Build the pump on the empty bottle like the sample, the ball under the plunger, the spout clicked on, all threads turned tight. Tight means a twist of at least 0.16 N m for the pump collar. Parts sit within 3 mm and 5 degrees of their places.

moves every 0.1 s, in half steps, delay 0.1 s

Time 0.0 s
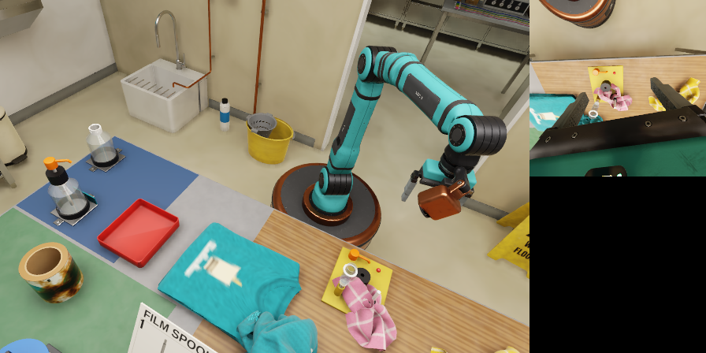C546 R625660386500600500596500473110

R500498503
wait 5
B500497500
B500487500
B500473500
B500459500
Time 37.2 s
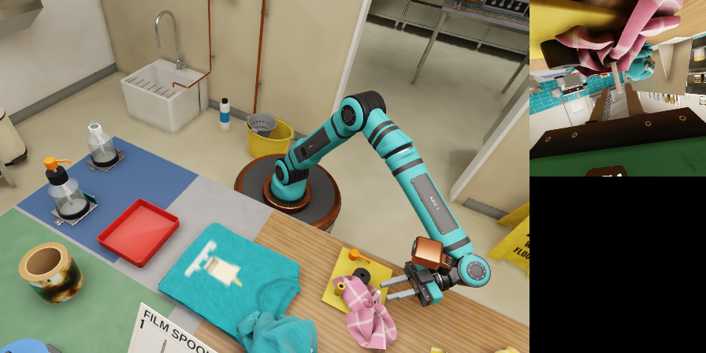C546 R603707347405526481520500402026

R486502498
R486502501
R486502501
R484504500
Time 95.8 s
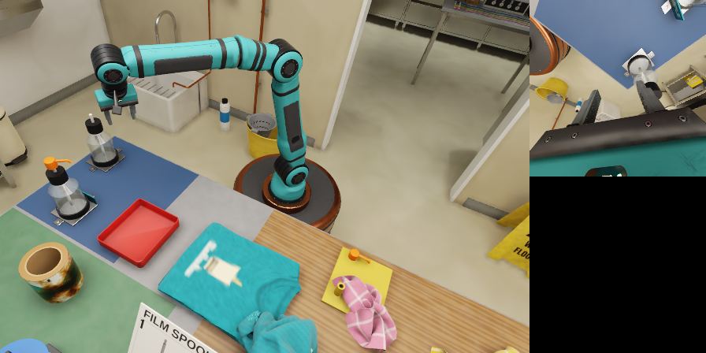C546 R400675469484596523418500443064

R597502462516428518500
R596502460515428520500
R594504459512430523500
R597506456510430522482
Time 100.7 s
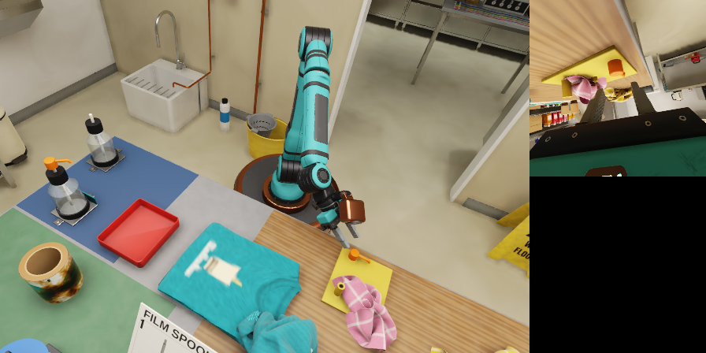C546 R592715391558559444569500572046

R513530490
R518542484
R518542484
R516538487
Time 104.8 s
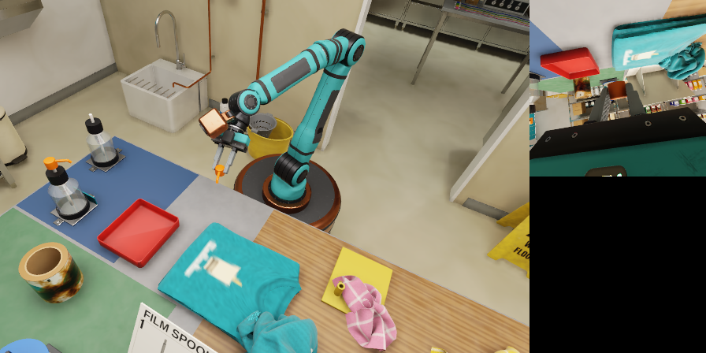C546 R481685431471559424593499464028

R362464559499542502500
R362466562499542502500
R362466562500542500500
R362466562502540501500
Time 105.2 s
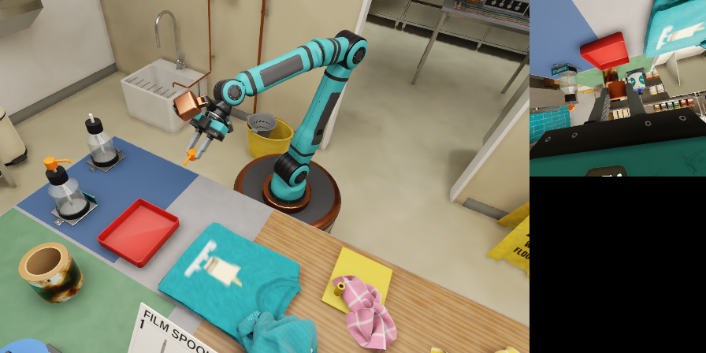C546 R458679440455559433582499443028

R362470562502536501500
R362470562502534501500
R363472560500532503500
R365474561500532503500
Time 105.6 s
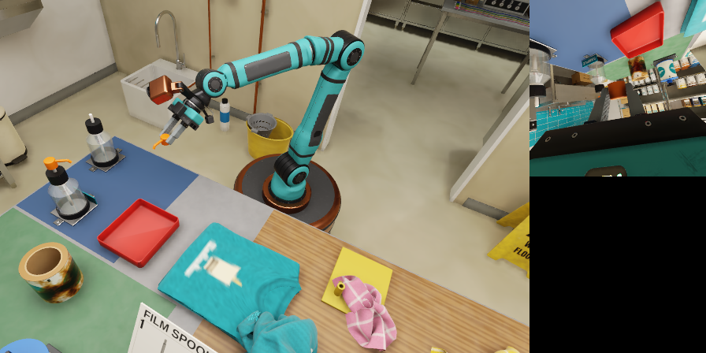C546 R435674450442559444569499427028

R365476561500530503500
R365478561502530501500
R365480561502528501500
R365484561502528501500
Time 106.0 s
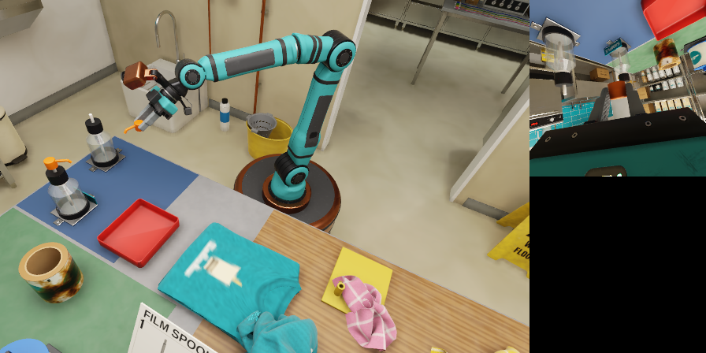C546 R413670460433559455555499417028

R365486561499528502500
R365488561499528502500
R365488561500528500500
R370492558502526501500
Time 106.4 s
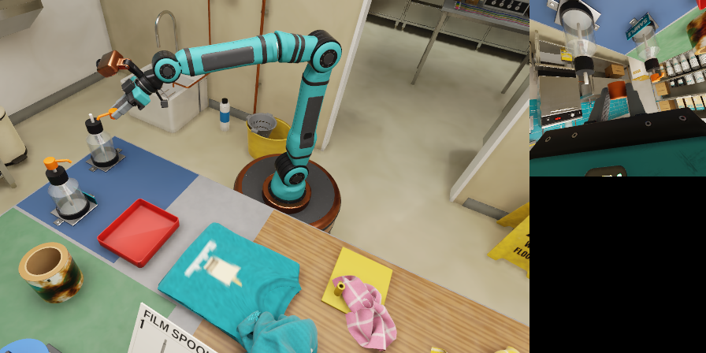C546 R390668470427559466542499409028

R385502553502522501500
R409516543500518503500
R442528529
R469536515
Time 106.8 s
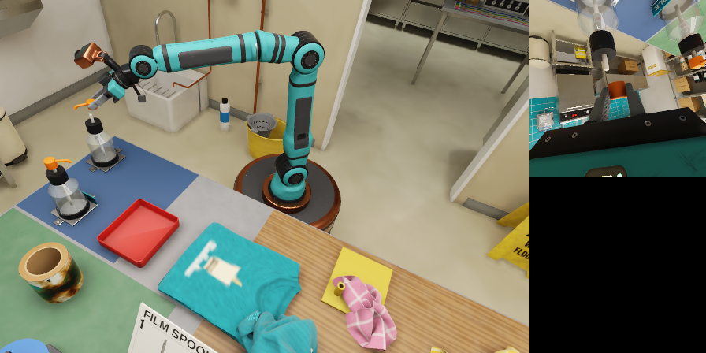C546 R370668479423559476529500404028

R486528507
R497514503
hold
hold
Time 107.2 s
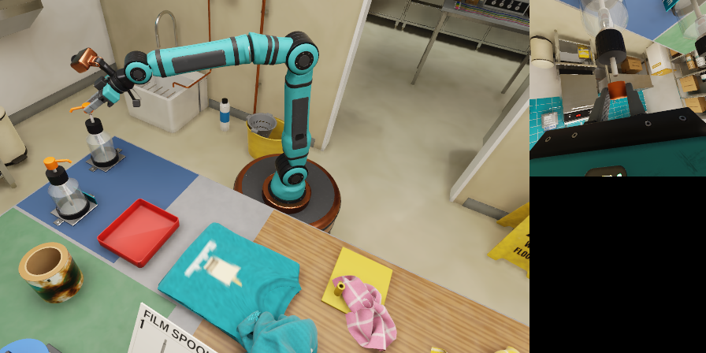C546 R366673481422559478527500404028

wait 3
R504496501
hold
hold
R503504500501500498500
R503510500502500494500
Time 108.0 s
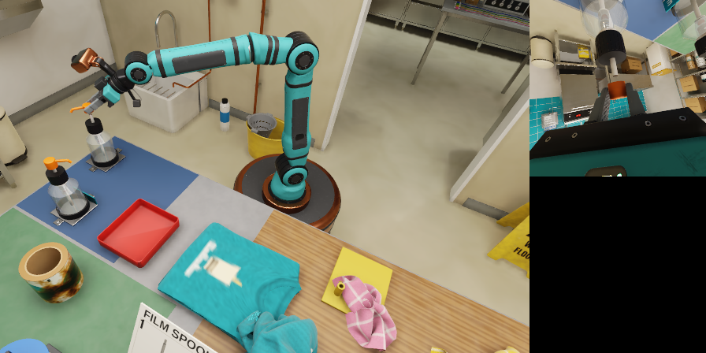C546 R366673481422559478527500404028

R504516498
R503514500
R503514500
R502512501
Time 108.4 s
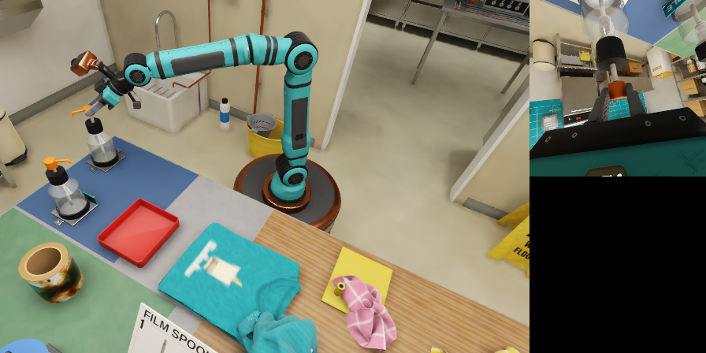C546 R366676480424561479527500404028

R502514501
R504514501
R504514501
R504512501
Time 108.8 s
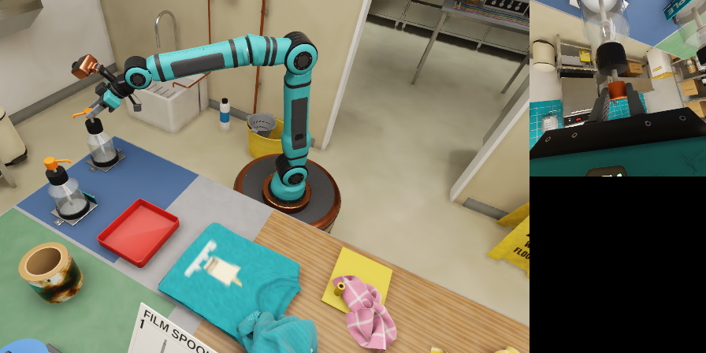C546 R366679480424561479527500404028

R502512501
R502516501
hold
R500516500
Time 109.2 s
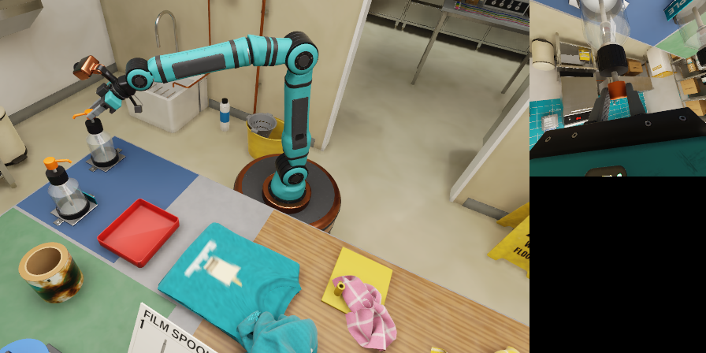C546 R367679480423559478527500404028

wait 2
R500508500
R500500500
R500492500
R502486501
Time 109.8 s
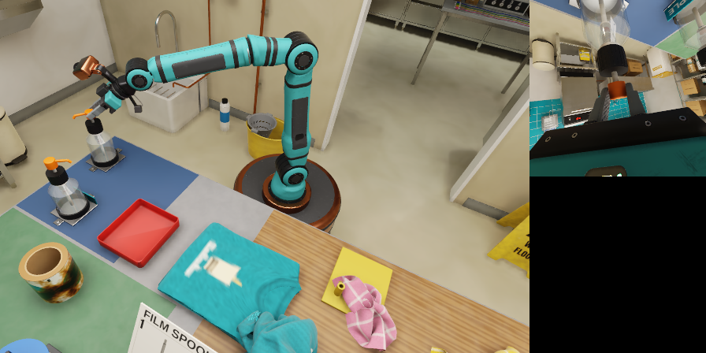C546 R366679480423560479527500404028

hold
R503486503
hold
hold
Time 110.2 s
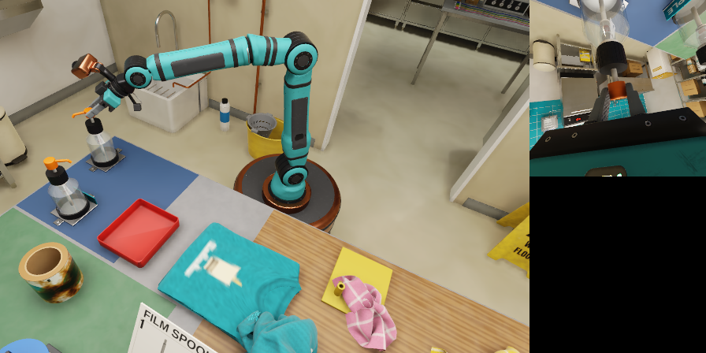C546 R366678480424561479527500404028

hold
R503502503
R504508501500500500522
hold
R503504500
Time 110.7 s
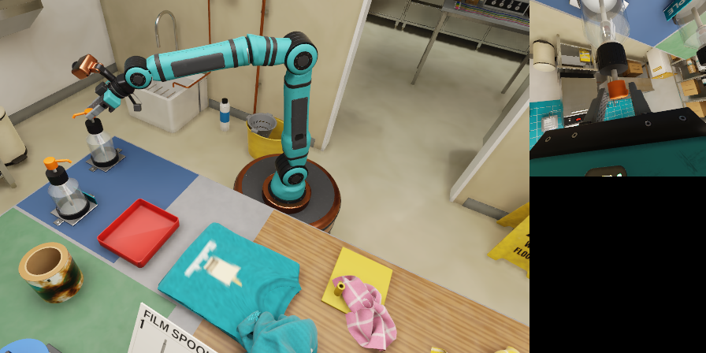C546 R366679480424561479527500404049

hold
R503496503
R516484506
R532470511
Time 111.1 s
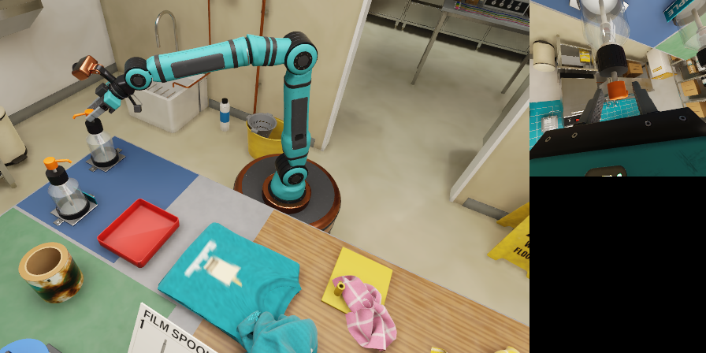C546 R366679480424561479527500404050

R548448514
R557430516
R554422517
R547420513
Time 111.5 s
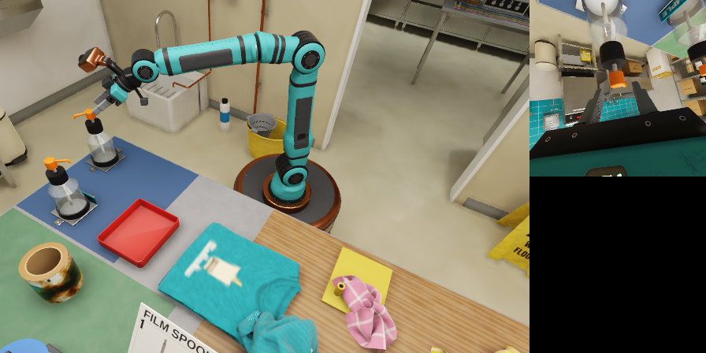C546 R374671482424561479527500404050

R535434511
R525448508
R516468506
hold
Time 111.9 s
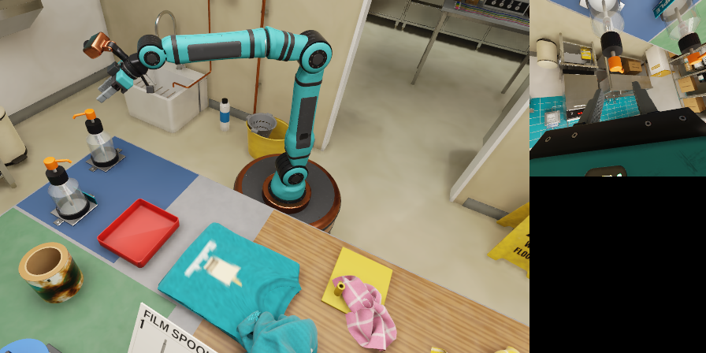C546 R379661484424561479527500404050

hold
hold
hold
hold
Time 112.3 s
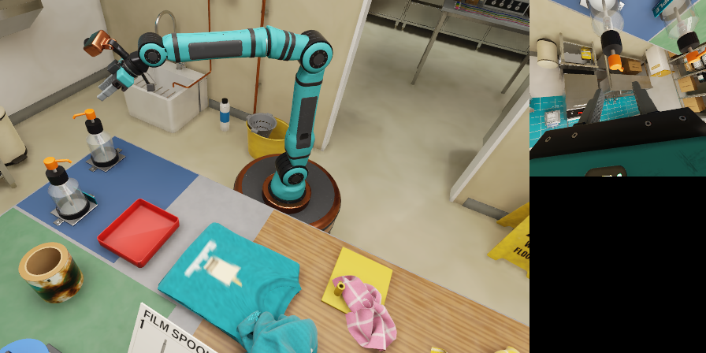C546 R380660484424561479527500404050

hold
hold
hold
hold
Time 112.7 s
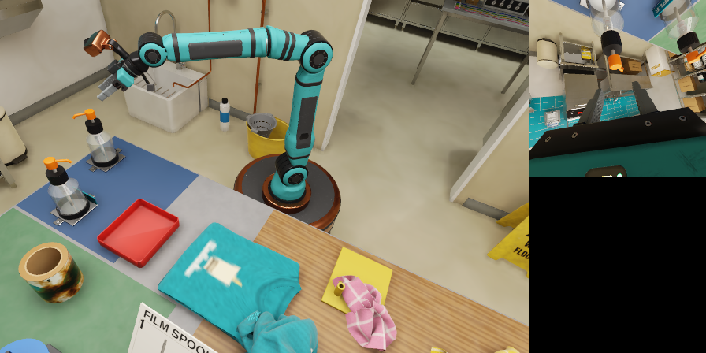C546 R380660484424561479527500404050

done
